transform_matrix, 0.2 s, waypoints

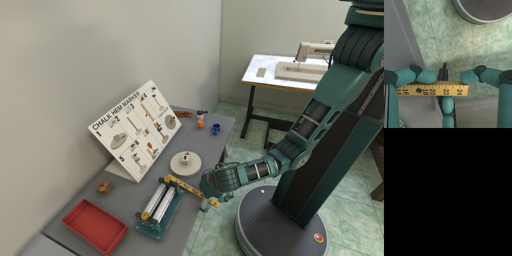R 452 -143 777, 1 0 -100, 19 98 0, 43, tips 0 -30 136, 26 15 136, -26 15 136. Base. Camera 716 137 1462, -44 -64 -63, -80 60 -5
matrix: -0.982 0.188 0.006 0.452 0.188 0.982 0.000 -0.143 -0.006 0.001 -1.000 0.777; gripper: 0.043; thumb: 0.000 -0.030 0.136; index: 0.026 0.015 0.136; middle: -0.026 0.015 0.136
base: 0.000 0.000 0.000

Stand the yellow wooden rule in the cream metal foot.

matrix: -0.982 0.188 0.006 0.453 0.188 0.982 -0.001 -0.145 -0.006 0.001 -1.000 0.778; thumb: 0.000 -0.031 0.136; middle: -0.027 0.016 0.136
